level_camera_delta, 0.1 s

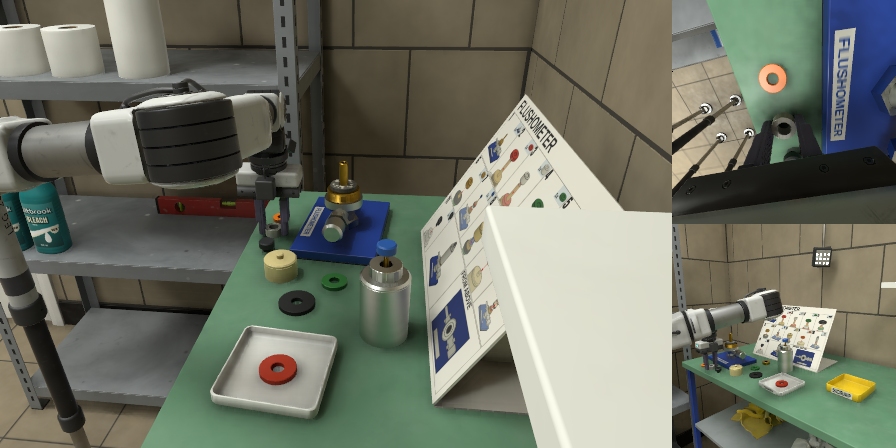R -122 461 849, 0 100 1, 99 0 -11, 31. Base. Camera 477, -1 47 88, 100 1 0

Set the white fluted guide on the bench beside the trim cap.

R500502500500500500489 B500500500
